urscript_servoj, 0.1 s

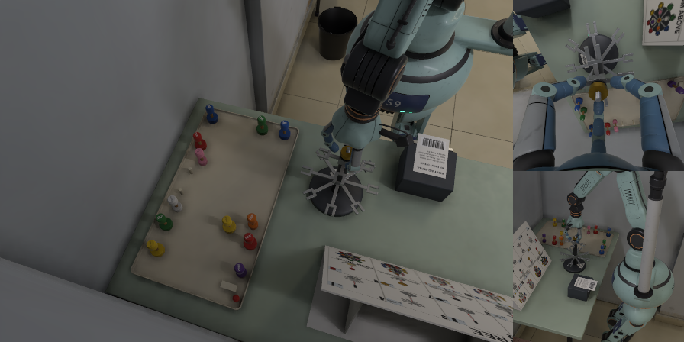R joints 14 14 126 2 35 25, 362 -93 992, 0 0 -100, 75 -66 0, 41, tips 0 -29 147, 25 14 146, -24 15 146. Torso joints 313. Base. Camera 775 -110 1677, -41 -20 -89, -32 94 -7
servoj([0.2496, 0.2413, 2.2058, 0.0388, 0.6147, 0.4393])
rq_move(181)
set_thumb([0.000, -0.029, 0.147])
set_index([0.025, 0.014, 0.146])
set_middle([-0.024, 0.015, 0.146])
set_torso([0.313])
set_base([0.000, 0.000, 0.0000])

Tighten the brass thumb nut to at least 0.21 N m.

servoj([0.2484, 0.2421, 2.2046, 0.0366, 0.6166, 0.4314])
set_thumb([0.000, -0.030, 0.147])
set_base([0.000, 0.000, -0.0002])
